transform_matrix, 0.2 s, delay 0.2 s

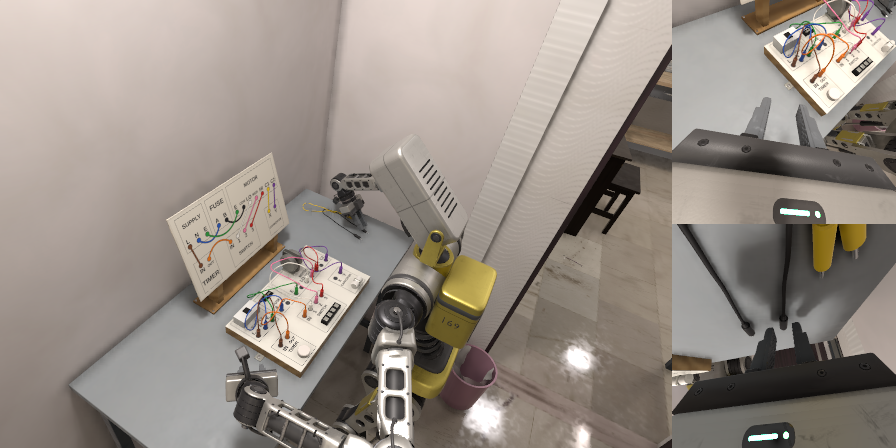R 401 -448 869, -64 1 -77, -2 -100 0, 24. L 309 397 1018, 48 -58 -66, -77 -64 0, 36. Base. Camera -46 828 1960, 31 -71 -63, -86 -49 12
right matrix: 0.766 -0.018 -0.642 0.401 -0.015 -1.000 0.011 -0.448 -0.642 0.001 -0.766 0.869; gripper: 0.024
left matrix: 0.418 -0.770 0.482 0.309 -0.508 -0.638 -0.579 0.397 0.753 -0.003 -0.658 1.018; gripper: 0.036
base: 0.000 0.000 0.000

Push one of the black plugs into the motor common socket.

right matrix: 0.856 -0.027 -0.516 0.428 -0.022 -1.000 0.016 -0.464 -0.516 -0.002 -0.857 0.896; gripper: 0.041
